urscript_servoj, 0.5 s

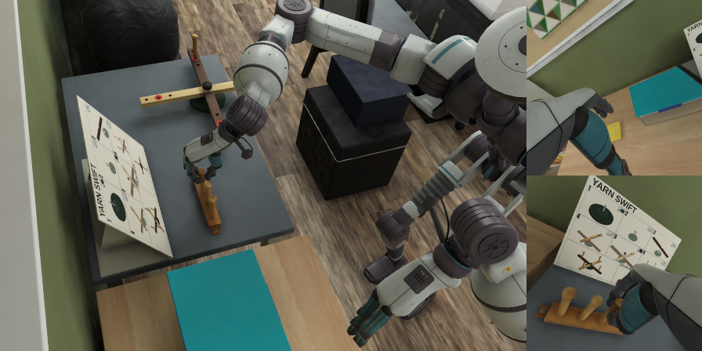R joints 127 64 -94 106 55 -79 78, 795 -396 97, 0 0 -100, 85 -52 0, 2, tips 22 45 152, 34 72 155, 8 64 153. L joints 110 41 -37 105 58 -110 41, 765 234 345, 0 0 -100, -100 0 0, 119, tips 22 14 152, 30 -130 154, 6 -130 154. Torso joints 331. Base. Camera 1218 364 1210, -40 -47 -78, -82 57 8
servoj([2.2229, 1.1103, -1.6435, 1.8516, 0.9593, -1.3837, 1.3591]) # right
rq_move(250) # right
set_thumb([0.022, 0.045, 0.152]) # right
set_index([0.034, 0.072, 0.155]) # right
set_middle([0.008, 0.064, 0.153]) # right
servoj([1.9277, 0.7164, -0.6525, 1.8375, 1.0042, -1.9269, 0.7174]) # left
rq_move(0) # left
set_thumb([0.022, 0.014, 0.152]) # left
set_index([0.030, -0.130, 0.154]) # left
set_middle([0.006, -0.130, 0.154]) # left
set_torso([0.331])
set_base([0.000, 0.000, 0.0000])

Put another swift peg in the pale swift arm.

servoj([2.2767, 1.1486, -1.6107, 1.8798, 1.0116, -1.4373, 1.3087]) # right
rq_move(255) # right
set_thumb([0.023, 0.056, 0.149]) # right
set_index([0.033, 0.063, 0.152]) # right
set_middle([0.008, 0.062, 0.152]) # right
servoj([1.9257, 0.7170, -0.6526, 1.8403, 1.0040, -1.9268, 0.7191]) # left
set_torso([0.332])
set_base([0.000, 0.000, 0.0003])
